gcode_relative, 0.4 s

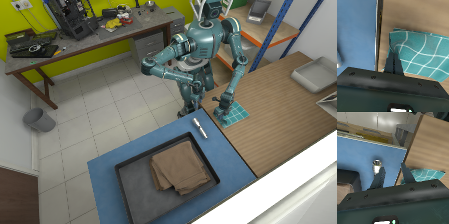R 402 -254 123, 14 8 -99, -44 90 1, 44. L 531 -135 31, 10 -1 -99, 1 100 -1, 2. Base. Camera 908 -689 1021, -50 21 -84, 44 90 -4

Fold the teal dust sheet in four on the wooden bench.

T2 G91 G1 X0.7 Y-1.3 Z-2.0 A0.0 B0.0 C0.0 S0.0
